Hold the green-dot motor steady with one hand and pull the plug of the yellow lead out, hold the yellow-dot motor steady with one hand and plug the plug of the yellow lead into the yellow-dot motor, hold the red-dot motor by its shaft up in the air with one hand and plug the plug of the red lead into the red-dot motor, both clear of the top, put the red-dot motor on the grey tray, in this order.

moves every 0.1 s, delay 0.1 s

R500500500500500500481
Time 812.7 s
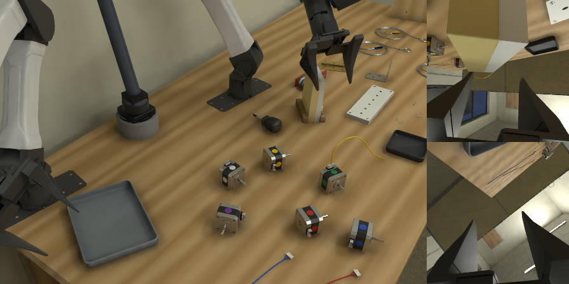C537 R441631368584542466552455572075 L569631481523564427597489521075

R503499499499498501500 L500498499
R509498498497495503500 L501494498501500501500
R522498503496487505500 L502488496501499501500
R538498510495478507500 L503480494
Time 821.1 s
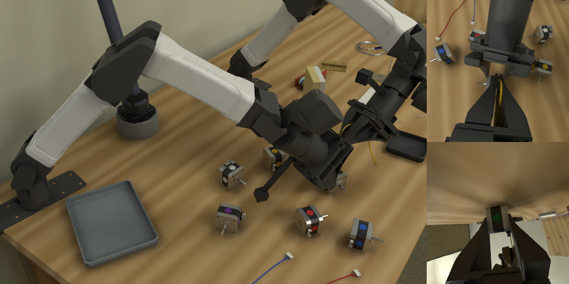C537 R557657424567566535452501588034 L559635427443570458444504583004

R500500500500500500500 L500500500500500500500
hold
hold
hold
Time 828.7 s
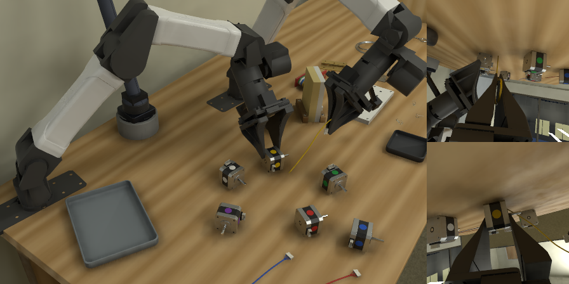C537 R530654444536571440587498549035 L560643452436568464554507416004

R501464496504493500500 L491501492
R499466496509485506500 L490502491495499498500
R499466497515473511500 L490503490
R500467497519462513500 L489503491
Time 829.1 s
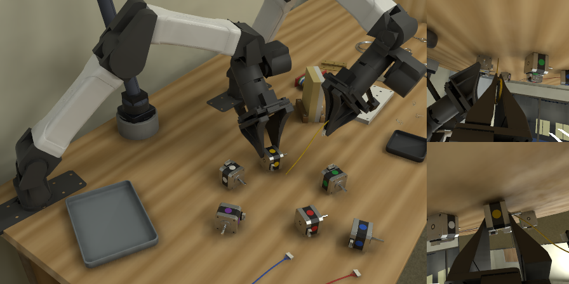C537 R529653444536574443585500553035 L558644452436568464553506416004

R502471498520451512500 L489503493
R503476502520441509500 L489503494
R505480507518434502500 L488504495
R507481511517429495500 L487504496
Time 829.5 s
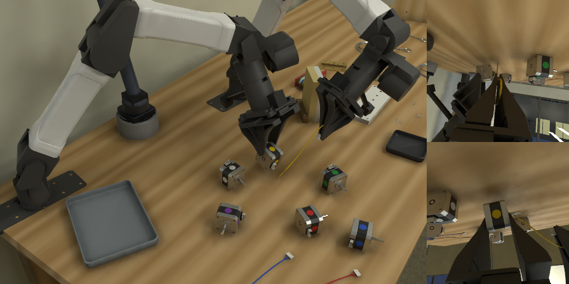C537 R527649441537587467564501576035 L556647451436568464553505416004

R510479513514426486500 L486505496
R513477513512426478500 L485506496497498499500
R516475511509426469500 L485506496
R518474510506428463500 L484507497
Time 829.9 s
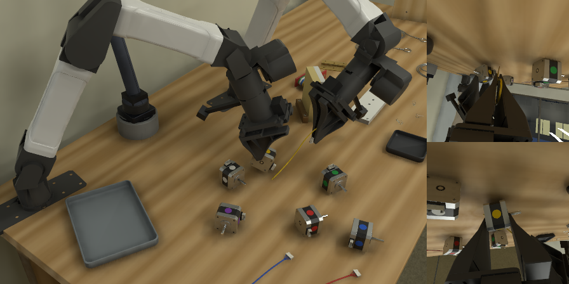C537 R524651441544590503515490598035 L552649451436568464554505416004

R518473509503432458500 L483508497
R519475509502439457500 L481510497
R518486509502451463500 L476513495
R517497509502464471500 L473514492
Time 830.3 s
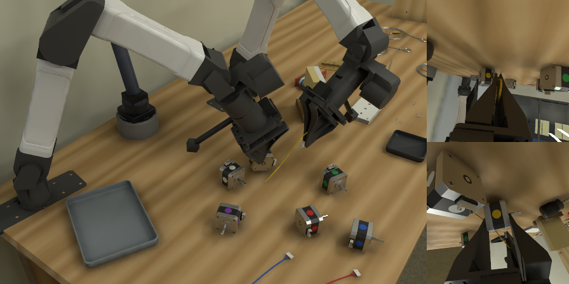C537 R523652441552579533462487592035 L548653452436568463554506416004

R517498509 L475512489496499500500
R515497507501485484500 L480508487
R509501505501491490500
R504506502501495495500 L494499489
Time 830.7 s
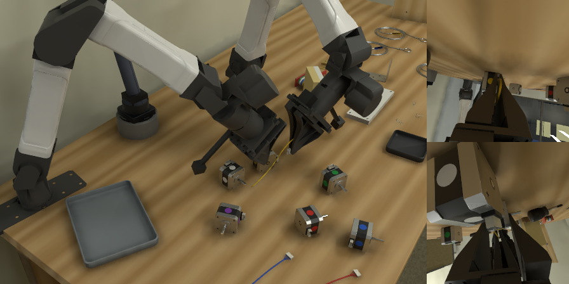C537 R525654443555571545441494581035 L541657452436568464553506416004

R500510500500497499500
R497514499500498501500 L497495494
R495514499500499502500
hold
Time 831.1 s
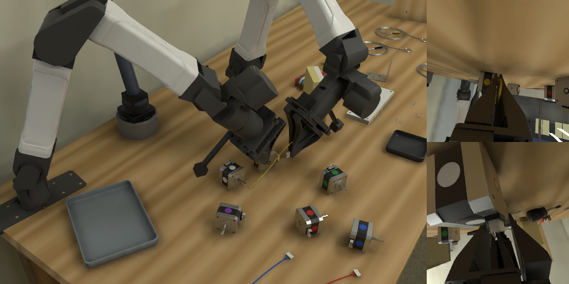C537 R525654443555570546440495580035 L541658450437568462555504416004

hold
hold
hold
L495496494
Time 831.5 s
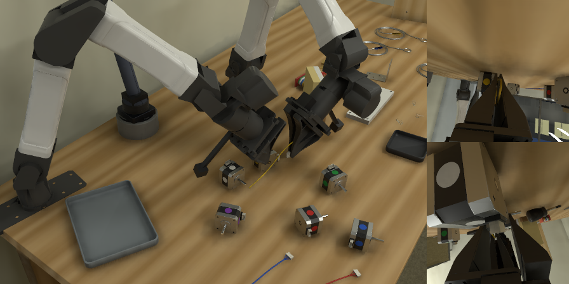C537 R525654443555569546439495579035 L541658450437568462555504416004

L495497491497500501500
L492497489
L490497489498500502500
L491497490
